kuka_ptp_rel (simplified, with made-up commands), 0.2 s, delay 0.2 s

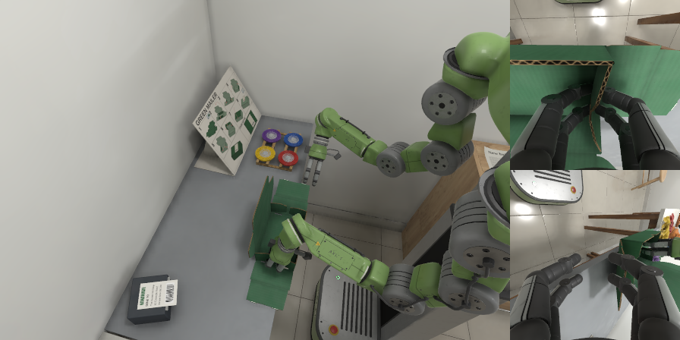R joints 38 -21 51 61 99 -146 -58, 384 -244 51, 8 70 -71, 1 72 70, 39, tips 18 -28 147, 18 27 147, -18 28 147, -18 -28 147. L joints -14 -16 28 91 33 -110 -43, 456 111 20, 23 -1 -97, 5 100 0, 0, tips 18 4 144, 18 -9 144, -18 -8 146, -18 6 146. Torso joints 760. Base. Camera 401 540 1016, 17 -62 -77, -97 -25 -1

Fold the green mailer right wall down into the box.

R: PTP_REL {A1 -1.95, A2 -1.21, A3 -1.42, A4 3.75, A5 0.25, A6 0.80, A7 1.75}
R: GRIP(39.9)
L: PTP_REL {A1 0.01, A2 -0.67, A3 1.34, A4 -0.87, A5 -0.12, A6 0.27, A7 -0.13}
